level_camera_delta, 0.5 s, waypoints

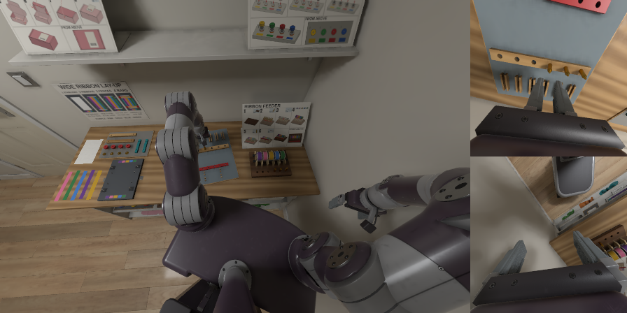R 418 609 130, 0 100 0, -93 0 36, 94. L -203 799 592, -4 98 17, -98 0 -22, 22. Base. Head 21 59. Camera 917, 0 86 51, 100 0 0

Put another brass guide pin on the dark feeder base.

R501500500 L499575501501500501500 B500500500
